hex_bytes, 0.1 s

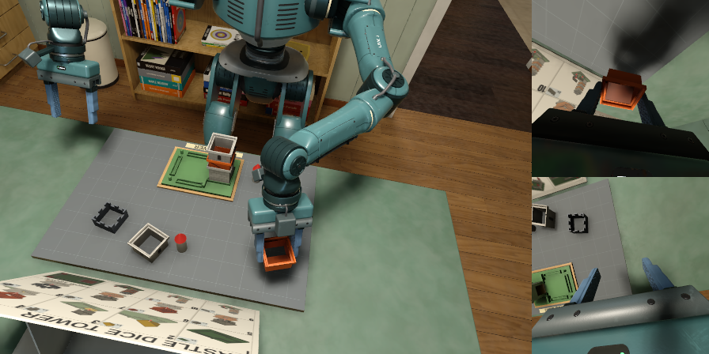R -371 551 593, -5 92 -38, -99 1 16, 74. L 87 612 312, 6 94 -34, 98 1 21, 59. Base. Camera 1520, 8 77 63, 99 -10 0

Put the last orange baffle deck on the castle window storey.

8008008008008008005318897F27407A9807725839800800800
